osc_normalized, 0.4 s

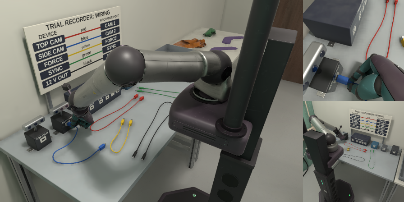R 577 208 847, 51 31 -80, -1 -93 -37, 0, tips 14 40 124, 16 53 126, 7 44 66, -10 40 58, -21 40 53. Base. Camera -123 731 1502, 42 -73 -54, -85 -52 3

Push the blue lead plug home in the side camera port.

[0.030, 0.001, 0.003, 0.000, 0.000, 0.000, 1.00, 0.000, 0.000, 0.000, 0.000, 0.000, 0.000, 0.000, 0.007, -0.011, 0.000, 0.000, 0.000, -0.002, 0.005, -0.006, 0.000, 0.000, 0.000]
